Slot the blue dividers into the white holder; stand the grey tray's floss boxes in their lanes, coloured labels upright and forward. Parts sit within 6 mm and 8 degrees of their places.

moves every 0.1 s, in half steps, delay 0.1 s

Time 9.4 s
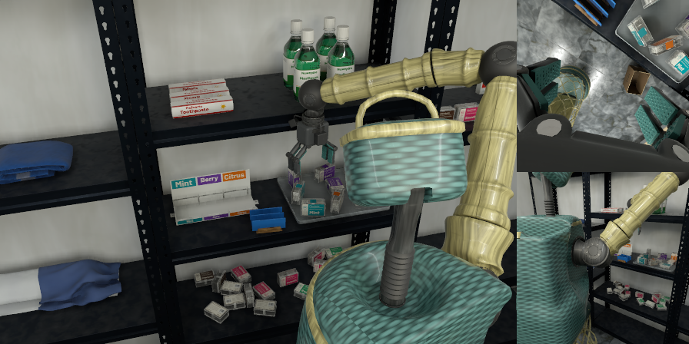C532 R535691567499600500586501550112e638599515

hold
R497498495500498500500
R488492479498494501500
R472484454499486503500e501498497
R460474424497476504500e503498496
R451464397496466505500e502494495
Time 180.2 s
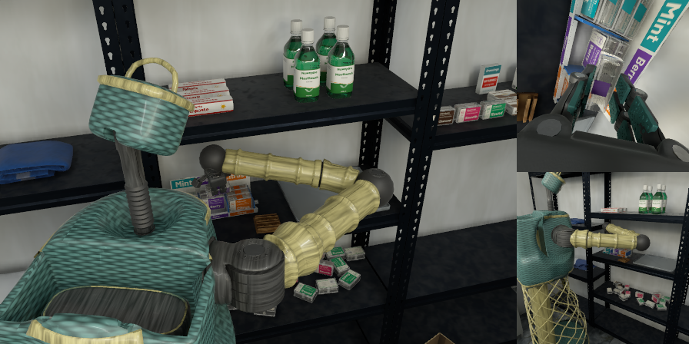C532 R457731603494583556473444579032e577698544

R491514492473504506500e487510510
R495506496484502504500e491504505
hold
R500500500
R500500500500500500500
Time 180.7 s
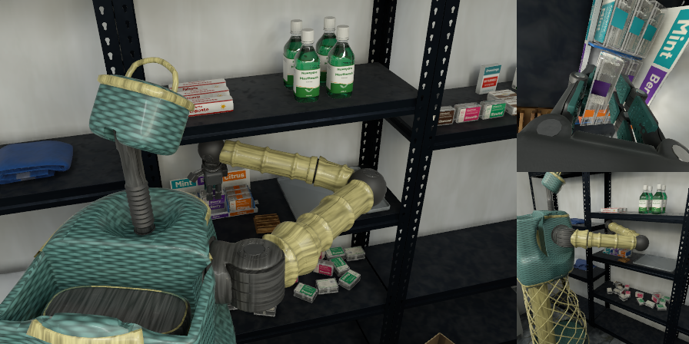C532 R454734601491592538479461590032e574699547

hold
hold
hold
R501502497497500499500
R503506498495500498500
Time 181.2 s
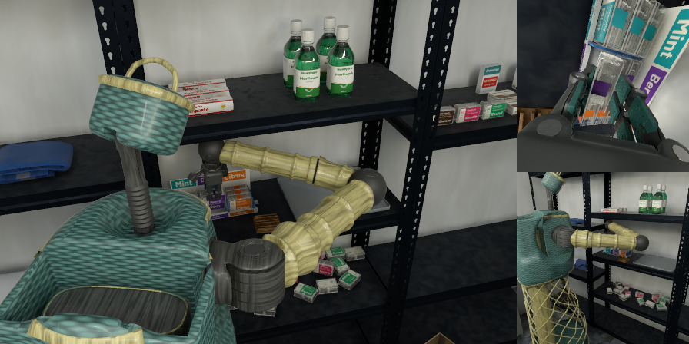C532 R455734601491592537479462590032e574699547

R503512501494500497500
R499518503494500497500
R497524504492500498500e491514505
R497526504492502498500
R497526504495500498500
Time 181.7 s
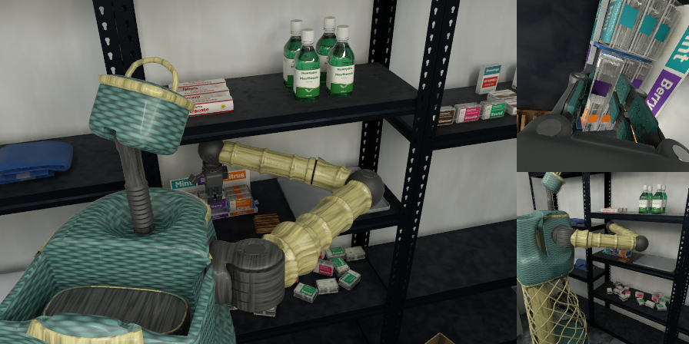C532 R455739602493595531478469592032e572701547

R497524504496500500500
R499520503
R500518500e499514498
R500516500e499514498
R500514500e497510499
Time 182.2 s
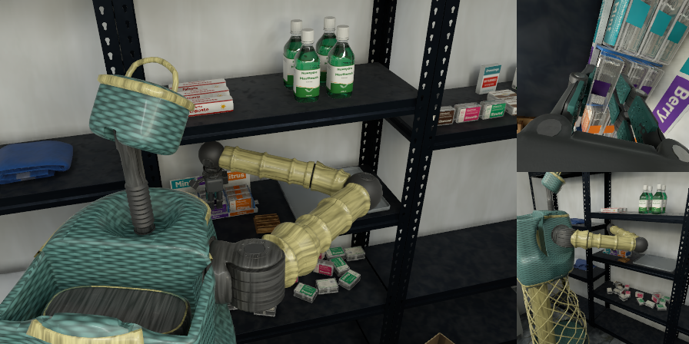C532 R455745602493596528478471593032e571703548

hold
R499504498
hold
hold
R500504500497500499510
R500504500497500499506
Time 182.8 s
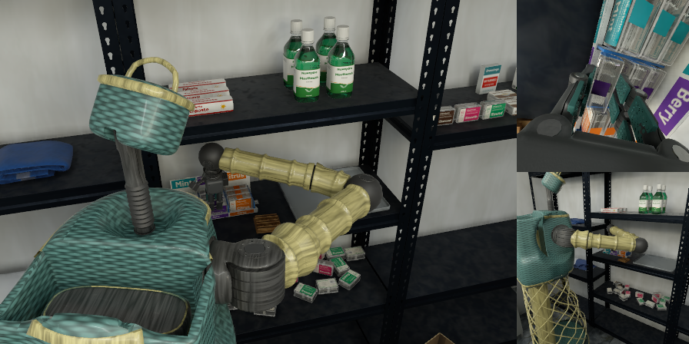C532 R455746602493596529478471593032e572704547

hold
hold
R497496502
R496488509
R496480514
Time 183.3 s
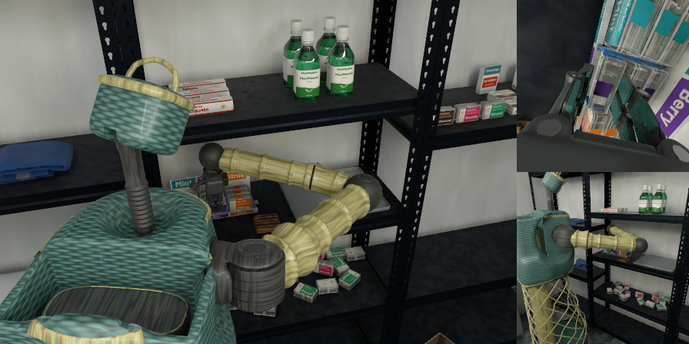C532 R455746603493596527478472593038e571704548

R496474514
R499470507499506503500e499490503
R505466497497516506500e503494498
R512470484492534511507e509502492
R518480474489556518500e519510485
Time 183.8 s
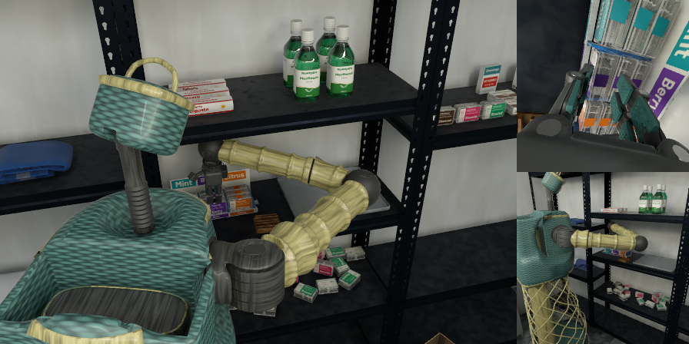C532 R455739605493596527484473595038e570701549

R523494467489570522540e526520476
R525504463490578524539e532526471
R527508462493582525540e531532466
R523508459498584524532e533530465
R524502457502584524500e532528463
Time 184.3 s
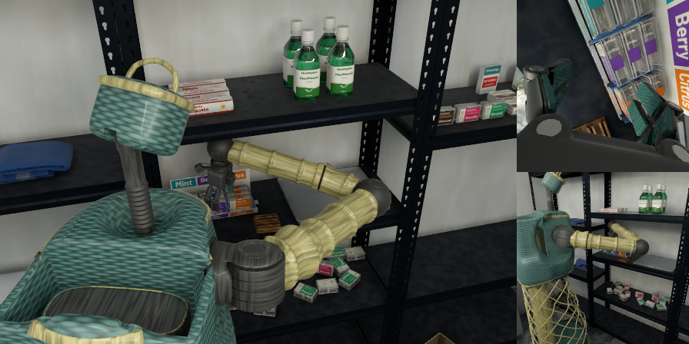C532 R461738596489596524551485585097e578707542

R524494450508582526500e533528461
R524486450512574525500e533522461
R522480453513560523500e527516466
R513482463511542519500
R507484475509526511500
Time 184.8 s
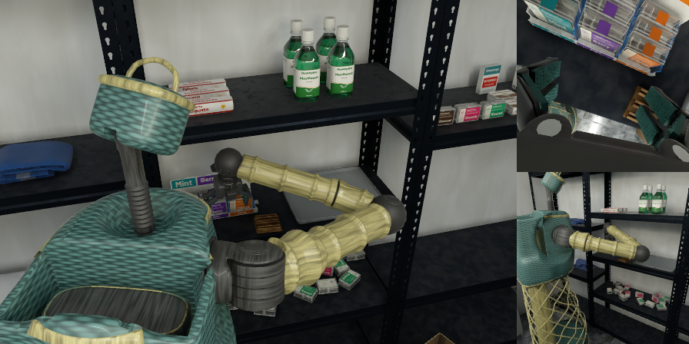C532 R468735583489591540596499528112e587714531

R503492485506514506500
hold
hold
hold
hold
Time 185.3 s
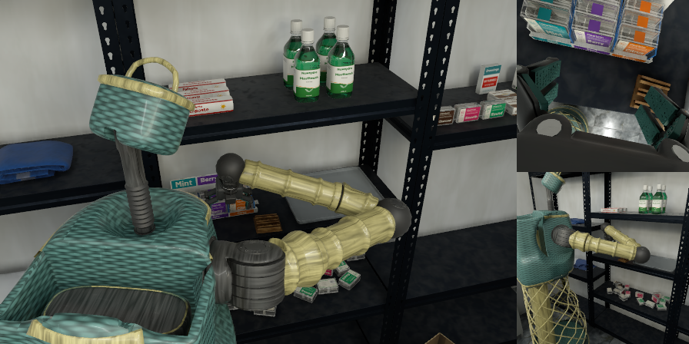C532 R469733579489588546599504515112e589714529

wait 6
R500498500
hold
hold
hold
hold
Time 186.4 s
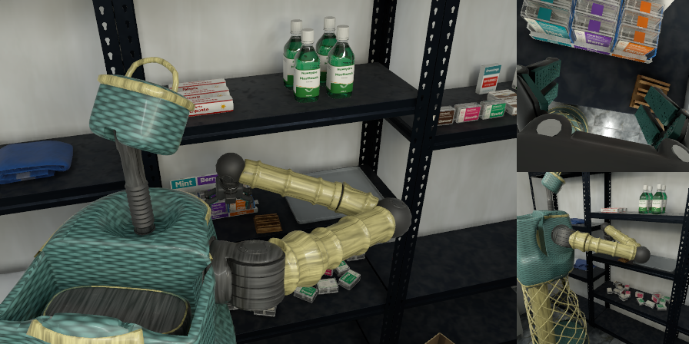C532 R469733579489588546599504515112e589714529

hold
hold
hold
hold
hold
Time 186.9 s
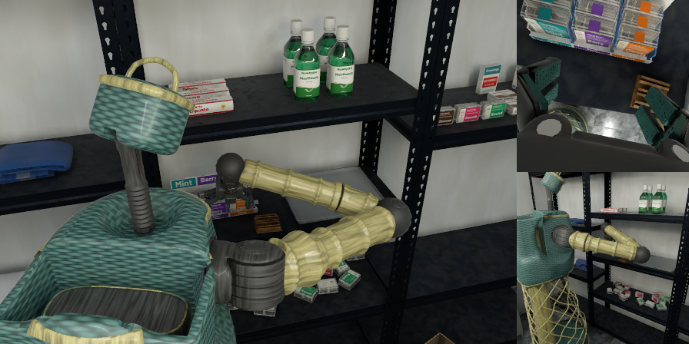C532 R469733579489588546599504515112e589714529

done
